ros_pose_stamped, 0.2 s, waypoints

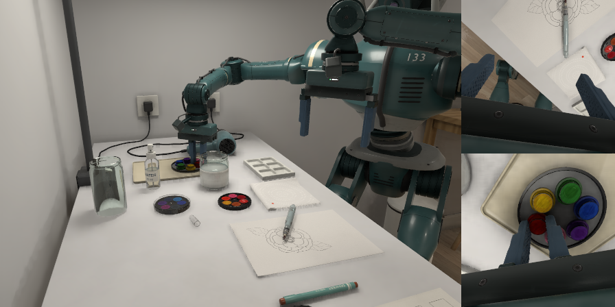R 387 -449 24, 1 0 -100, 31 -95 1, 21. L 482 5 208, 0 0 -100, 0 -100 0, 110. Base. Camera 1094 232 379, -75 -58 -32, -62 79 0
right_pose: {position: {x: 0.3869, y: -0.4488, z: 0.0243}, orientation: {x: 0.988, y: 0.156, z: 0.004, w: 0.002}}
right_gripper: {position: 0.0214}
left_pose: {position: {x: 0.4819, y: 0.0051, z: 0.2080}, orientation: {x: 1.000, y: 0.000, z: 0.001, w: 0.001}}
left_gripper: {position: 0.1100}
base: {forward: 0.0000, left: 0.0000, turn_left: 0.000}

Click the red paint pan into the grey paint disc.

right_pose: {position: {x: 0.3850, y: -0.4493, z: 0.0213}, orientation: {x: 0.988, y: 0.156, z: 0.000, w: 0.003}}
right_gripper: {position: 0.0124}
left_pose: {position: {x: 0.4828, y: 0.0040, z: 0.2074}, orientation: {x: 1.000, y: 0.000, z: 0.000, w: 0.000}}
base: {forward: -0.0001, left: 0.0001, turn_left: 0.000}
